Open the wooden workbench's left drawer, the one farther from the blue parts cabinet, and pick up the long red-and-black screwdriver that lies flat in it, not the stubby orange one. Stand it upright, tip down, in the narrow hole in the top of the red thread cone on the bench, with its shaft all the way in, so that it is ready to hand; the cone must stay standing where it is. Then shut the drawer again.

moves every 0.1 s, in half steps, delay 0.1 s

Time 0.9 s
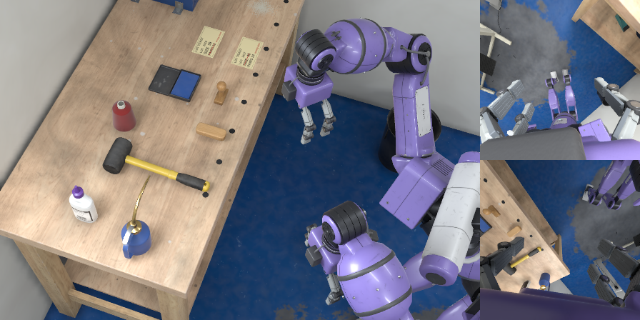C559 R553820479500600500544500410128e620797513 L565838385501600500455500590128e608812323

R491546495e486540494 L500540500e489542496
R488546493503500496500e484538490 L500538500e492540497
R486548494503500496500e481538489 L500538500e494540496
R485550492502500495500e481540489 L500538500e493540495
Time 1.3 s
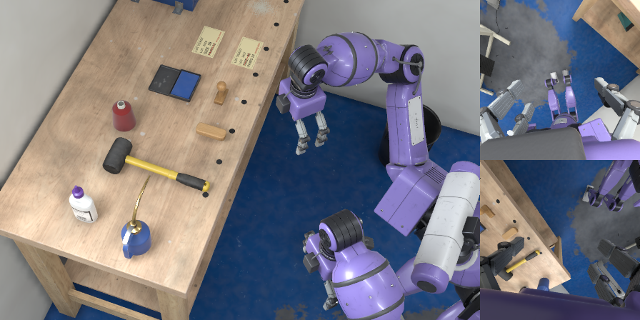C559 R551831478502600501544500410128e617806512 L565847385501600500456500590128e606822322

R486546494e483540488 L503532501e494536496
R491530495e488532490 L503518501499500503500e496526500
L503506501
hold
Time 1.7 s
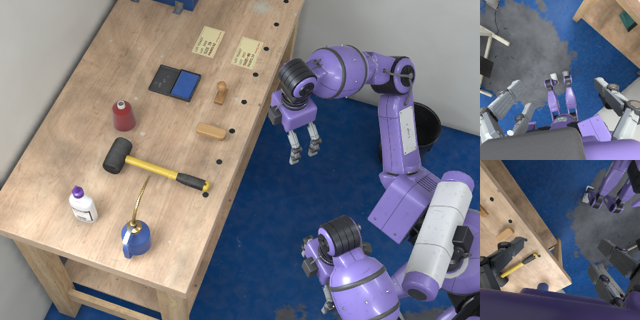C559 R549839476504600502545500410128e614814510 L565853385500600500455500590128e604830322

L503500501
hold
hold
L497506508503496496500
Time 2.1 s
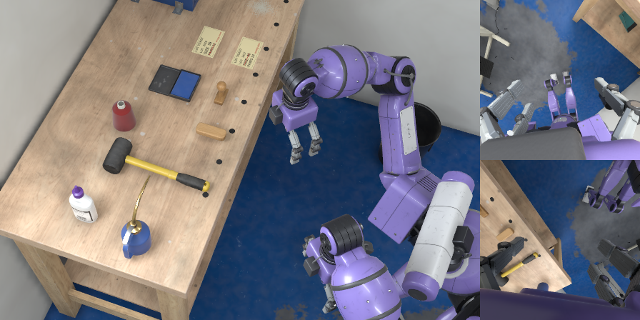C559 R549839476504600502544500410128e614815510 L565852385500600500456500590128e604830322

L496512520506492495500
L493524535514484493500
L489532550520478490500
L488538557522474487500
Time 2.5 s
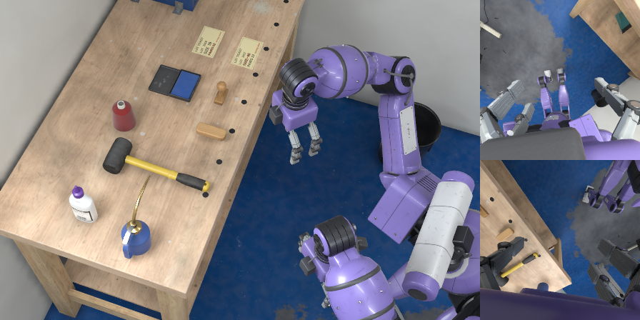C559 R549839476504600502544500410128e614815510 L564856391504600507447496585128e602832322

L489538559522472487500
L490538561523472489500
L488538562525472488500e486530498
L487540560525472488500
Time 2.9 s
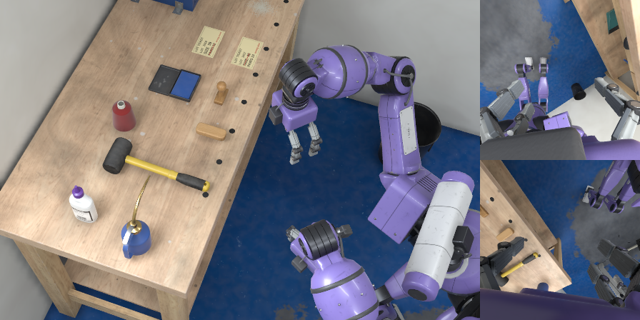C559 R549839476504600502544500410128e614815510 L562864404510596525430489571128e598838324

L487540560525474488500
L487540560525474488500
L487538560525472488500
L487538560523472489500
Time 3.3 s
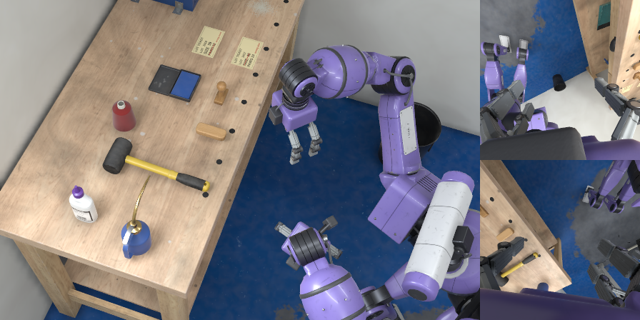C559 R549839476504600502544500410128e614815510 L559873418512589544416485552128e594846324

L487538560523472489500
L487538560525472488500
L487536555524472486500e494540492
L487536551524474486500
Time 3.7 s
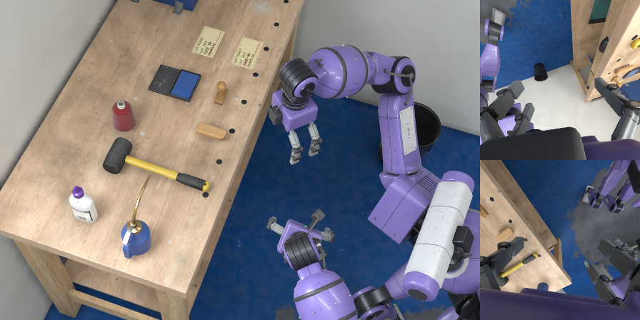C559 R549839476504600502544500410128e614815510 L557881431509579561406487531128e592855323

L487534546523474484500
L488532539522476482500
L489530532522476482500
L489532528523476480500
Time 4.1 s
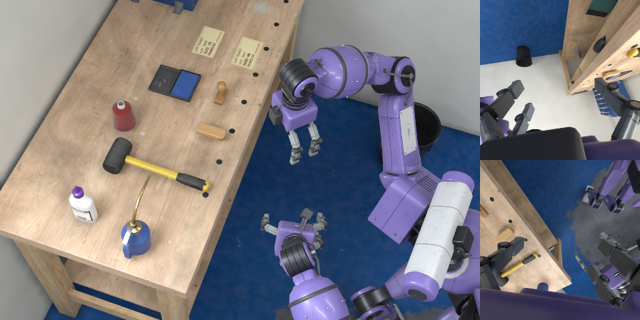C559 R549839476504600502544500410128e614815510 L554888440506567574401497511128e590864323

L490530525522478478500
L490528525522478478500
L488528526522478478500
L490530525522478478500
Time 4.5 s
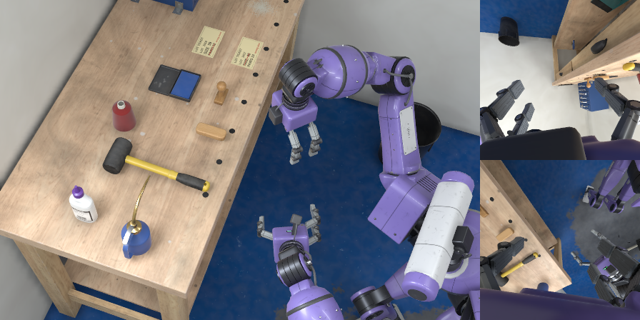C559 R549839476504600502544500410128e614815510 L552894446502553585401513494128e590874321

L490530525521476479500
L489528523521476479500
L489526523521478479500e504530498
L490530525522478478500e502528499
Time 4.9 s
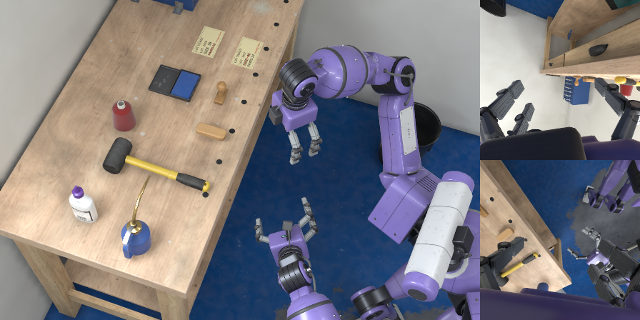C559 R549839476504600502544500410128e614815510 L549901452494539592407532480128e591883320

L488528526523478480500
L489530523521478479500
L489526523521478479500
L490528525521476479500
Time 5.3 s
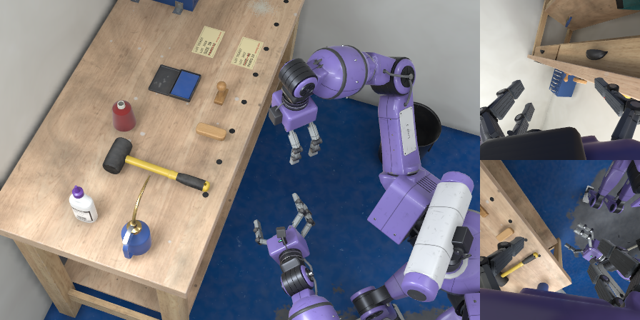C559 R549839476504600502544500410128e614815510 L547907457484526595418551473128e591888321

L489530528521476479460
L490528525521478479460
L489528523521478479460
R500500500 L486528522521476479500
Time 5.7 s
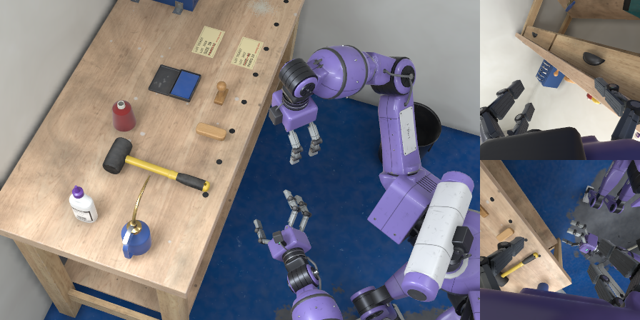C559 R549839476504600502544500410128e614815510 L545913463471514595434568470128e587881326

L486530522521476479500
L486530522521476479460
L487530524520478477460
L489530523520478477469
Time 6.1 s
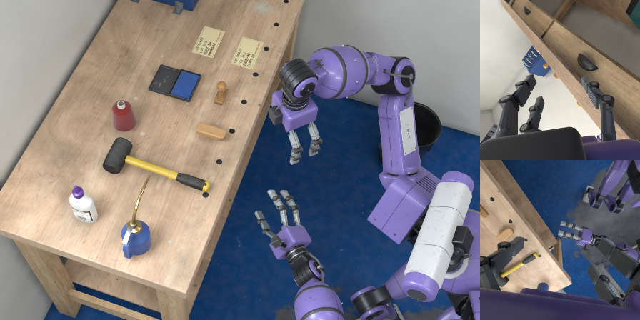C559 R549839476504600502544500410128e614815510 L542918467458506591449581471089e584883335

L489530523521476479500
L489530523521476479500
L490528525521478479500
L490528525521478479500e504554545
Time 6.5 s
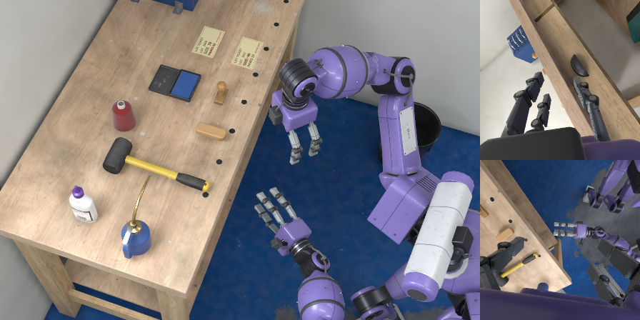C559 R549839476504600502544500410128e614815510 L539926473442500581471594479058e583895343

L486528527521478479500e507554550
L477532534521478479500e510556557
L466536544519480480500
L452536552516482483500
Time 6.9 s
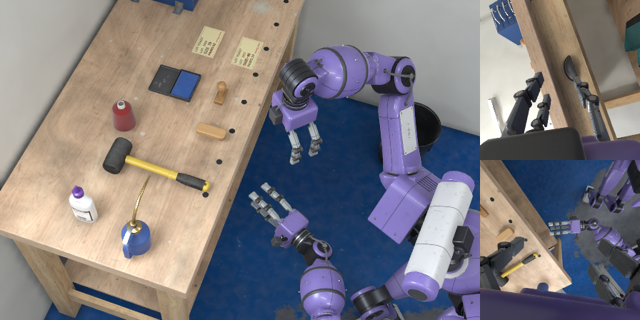C559 R549839476504600502544500410128e614815510 L535933480429499571490599491058e585907354

L447534555513486485500
L458526545508490489500e511522568
L472516529505494493500
L487506513
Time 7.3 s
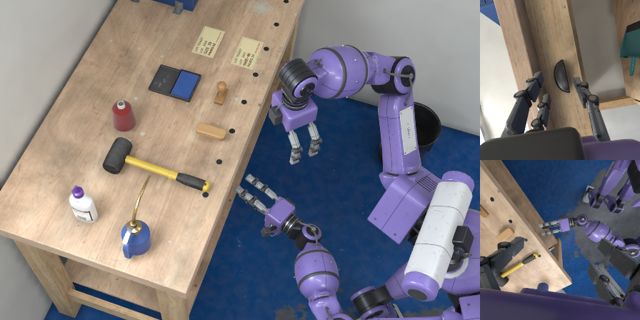C559 R549839476504600502544500410128e614815510 L525939491423500564500600499058e588916370

L495502503500498500500
hold
hold
hold
L500498500e505510497
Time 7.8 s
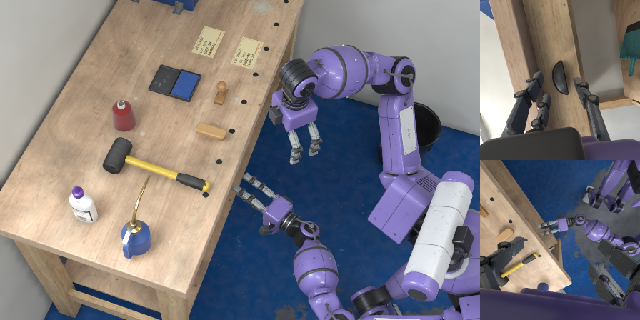C559 R549839476504600502544500410128e614815510 L524940492422500563501600500058e589917373

Le515530495
Le522546496
Le527552496
Le529548499
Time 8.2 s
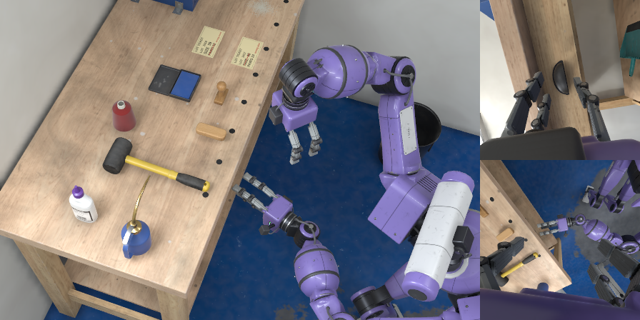C559 R549839476504600502544500410128e614815510 L524939492422501562501600500058e592923373

L496500502
L490500503
L481500507
L473498509500498500500
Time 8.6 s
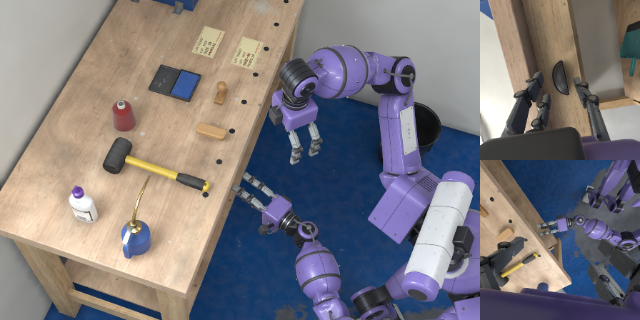C559 R549839476504600502544500410128e614815510 L523939492422501563501600500058e595929373

L468498511
L465498515501498502500
L464498513501496502500
L470498512
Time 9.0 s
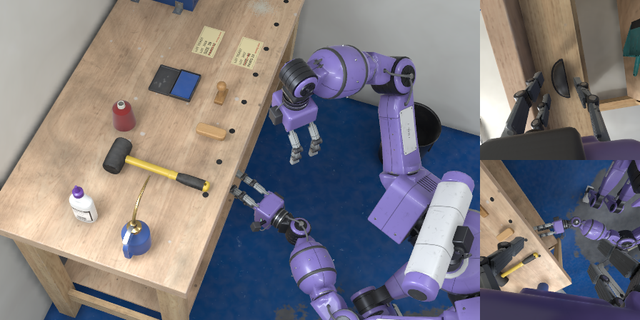C559 R549839476504600502544500410128e614815510 L516939495421500562500600500058e595927379

L479498508
L487498504
L493500504500498500500
hold
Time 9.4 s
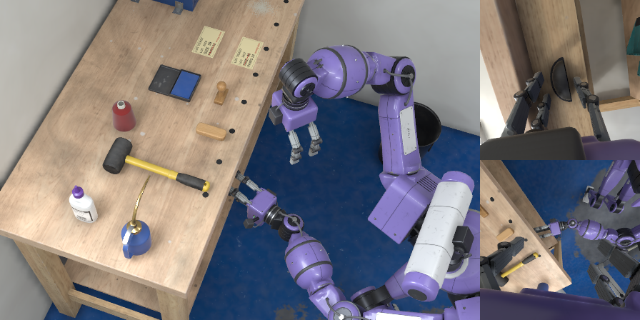C559 R549839476504600502544500410128e614815510 L511939497421500561500600500058e596926384

hold
L499500498499500498460
L499500498499500498460
L498500501500500500460
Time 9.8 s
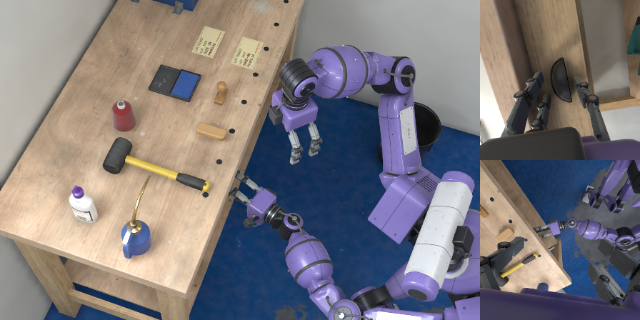C559 R549839476504600502544500410128e614815510 L511939497420499560500600500058e596926385

hold
hold
L498502501499502498460
L497504499499502498460
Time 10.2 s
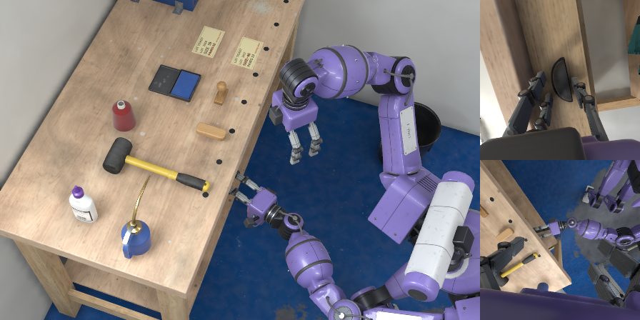C559 R549839476504600502544500410128e614815510 L511938497420499560499600500040e596926385

hold
hold
L504500498
L513500494
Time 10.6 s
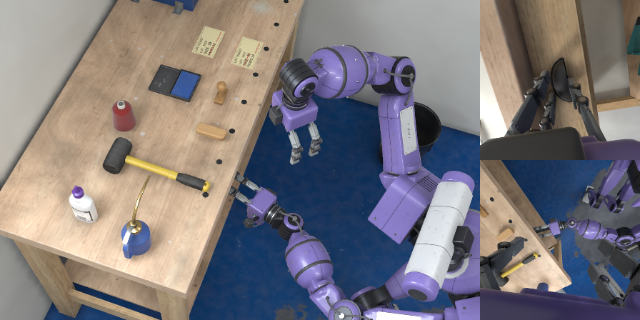C559 R549839476504600502544500410128e614815510 L511939497420499560499600500033e596926385

L538500486
L565500477
L593500467
L602500463e508528434
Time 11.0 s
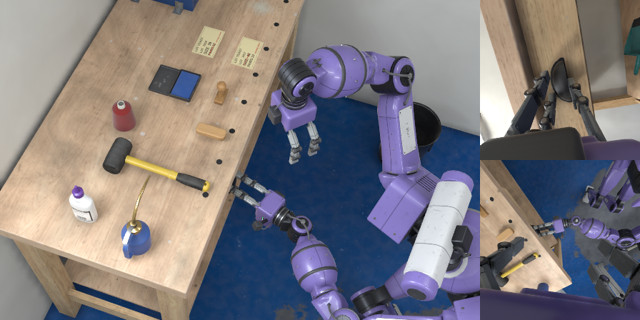C559 R549839477504600502544500410128e614815510 L520939494420500560500600500033e596929379

R500500500502500499500 L599502465e509524442
L597502466e515524448
L599502465e519528453
L600502464e522530458
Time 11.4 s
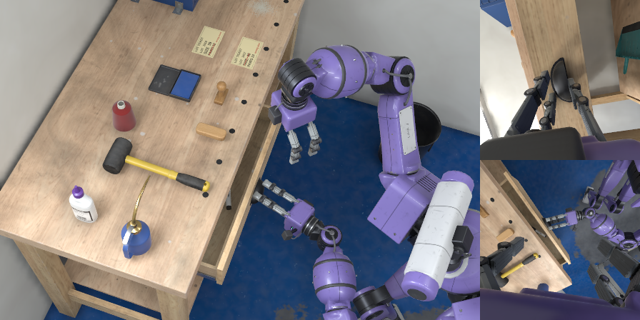C559 R549839477505600502544500410128e613815510 L543939486420500560500600500033e599935366

L600502464e523530462
L600502462e527528464
L601502461e529528468
L601502461e531528472
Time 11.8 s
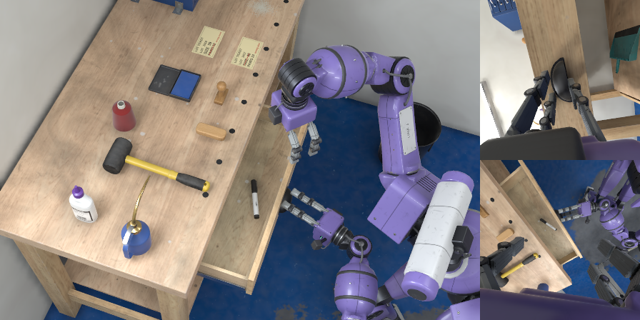C559 R549839477505600502544500410128e613815510 L562939480420500560500600500033e605942359

L601502461e532530475
L601502461e534530479
L598502463e536530482
L590502465e535528485
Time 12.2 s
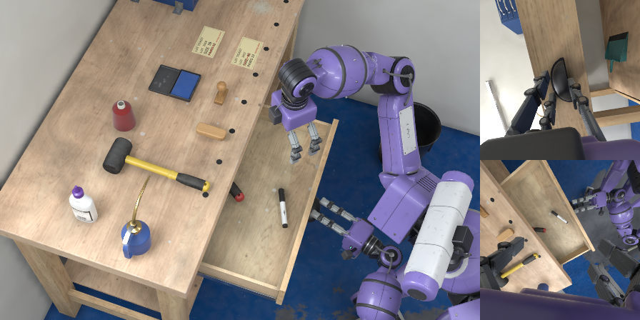C559 R549839477505600502544500410128e613815510 L584939472420500560500600500033e612949354

L568502471e528520489
L544502481e517510489
L519502488e507502492
L507502492
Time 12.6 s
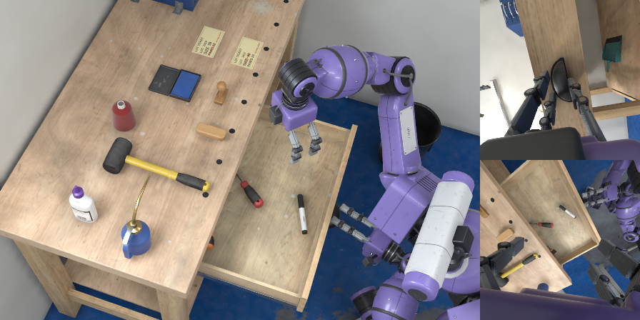C559 R549839477505600502544500410128e614815510 L600939467420500560500600501033e618954353

hold
hold
R500508500500504500500
R498518501499512503500e499516516
R496534504497522504500e496528529
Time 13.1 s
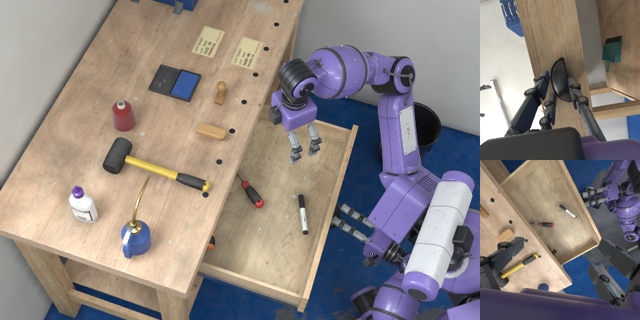C559 R549840477505600502543500410128e614815510 L600939467420500560500600501033e619954353

R493546508497528504500e495536536
R492554511497532504500e493544539
R493558508498536505500e494546538
R493558508498536505500e509530527
